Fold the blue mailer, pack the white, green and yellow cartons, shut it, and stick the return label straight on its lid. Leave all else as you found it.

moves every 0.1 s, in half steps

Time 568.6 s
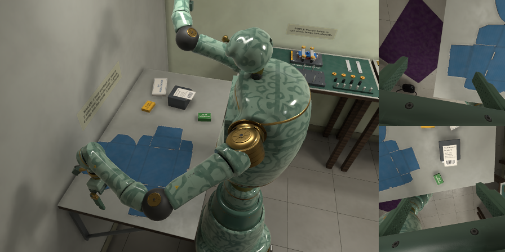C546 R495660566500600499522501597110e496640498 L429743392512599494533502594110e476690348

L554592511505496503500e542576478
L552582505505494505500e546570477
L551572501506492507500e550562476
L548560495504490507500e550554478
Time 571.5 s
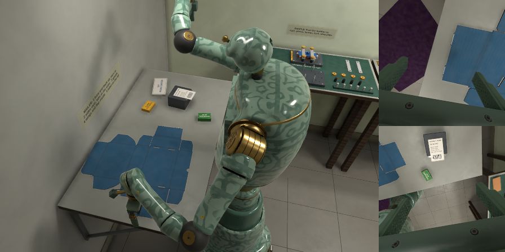C546 R502662572508599506524492597110e494646502 L452769389500600500517500599110e503718337

R566506547522504472500e488546554
R573500549526504468500e487556562
R579490550531504462500e490566566
R582480547534504458500e494572565
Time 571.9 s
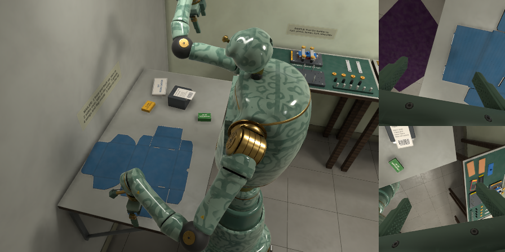C546 R520662583532592524523468592110e491657509 L452769389500600500517500599110e503718337

R583462543539502452500
R582442535543502445500
R573424525545500437500
R556402512550498429500
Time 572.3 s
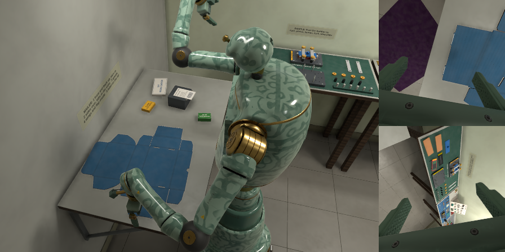C546 R537651591562563547505437578110e491674518 L452769389500600500517500599110e503718337

R532384495554496422500
R498370474558494413500
R458364450563492406500
R412372426566488401500
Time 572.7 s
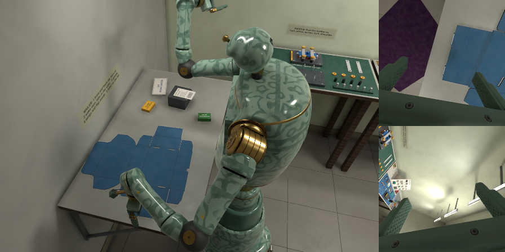C546 R539625586578496563458422547110e498696528 L452769389500600500517500599110e503718337

R365392399568486392500
R325428377567484387500
R293476364566484385500e612602561
R278532361566484385500e621590555
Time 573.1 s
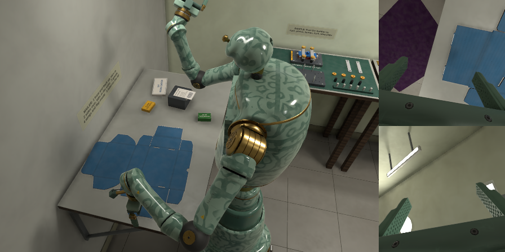C546 R511609566544427553411456514110e515718537 L452769389500600500517500599110e503718337

R278588369562484386500e628578551
R289636390559486386500e630562551
R306680412555486389500e630546549
R328722438550486393500e627530547
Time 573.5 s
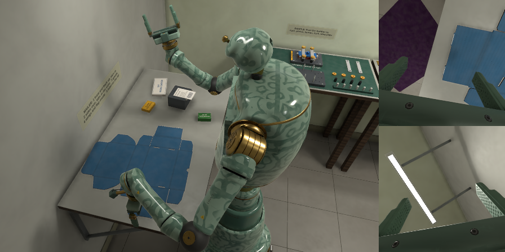C546 R463634539459409510409541501110e536731543 L452769389500600500517500599110e503718337

R355754465546486393500e624516548
R393772487540486395500e615502548
R433782503536482396500e609492547
R476776510531480403500e596482546
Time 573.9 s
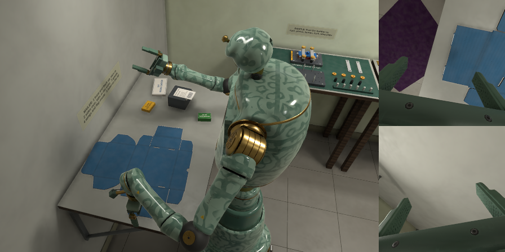C546 R441688535410461482459590514110e555734548 L452769389500600500517500599110e503718337

R506762509528478406500e580476546
R534732496526472414500e561470546
R550696478523468421500e542470540
R557660461522464432500e523476530
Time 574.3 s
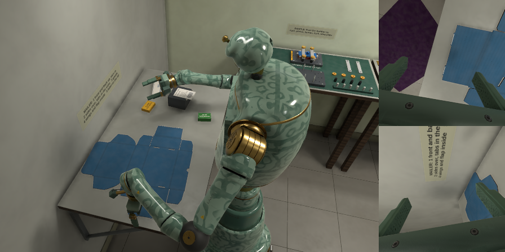C546 R447737536410524463514595529110e565731555 L452769389500600500517500599110e503718337

R558628448523460439500e505482521
R557600442525458445500e491484516
R552578441526458451500e482486512
R548560448528460459500e476488510
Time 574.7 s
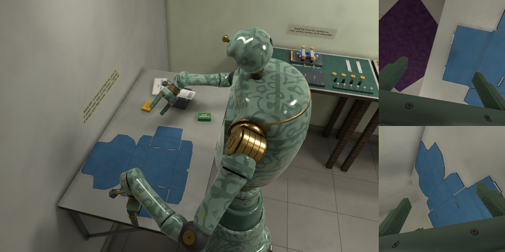C546 R460760525440563450537577552110e562729557 L452769389500600500517500599110e503718337

R544548459531462464500e474488510
R541538472533464466500e472486510
R536528486534466470500e474486510
R532522497535468474500e476484510
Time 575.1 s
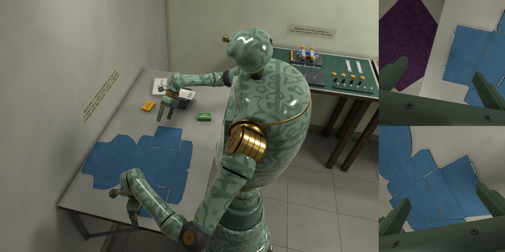C546 R469768520470585456537553576110e553727557 L452769389500600500517500599110e503718337

R526518508536472478500e479484509
R520512516534476480500e484484510
R515508521531480485500e488486511
R511504522530482487500e492486512
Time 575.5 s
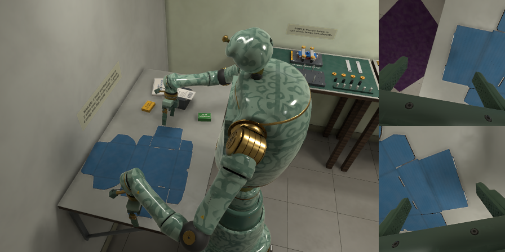C546 R475770524489596475528527592110e546725557 L452769389500600500517500599110e503718337

R507500523528484488500e496486511
R505498521524486490500e498488511
R502498520521490493500e503490512
R500496518517492494500e507492513
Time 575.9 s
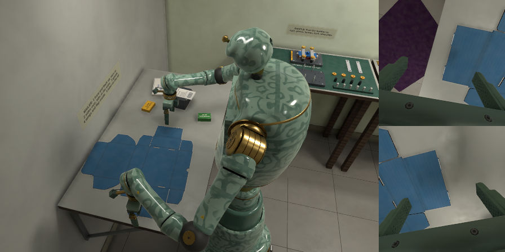C546 R476770529497600492520508598110e542723557 L452769389500600500517500599110e503718337

R499498515515494495500
R498498509510496498500
R498500502506498499500
R498502500
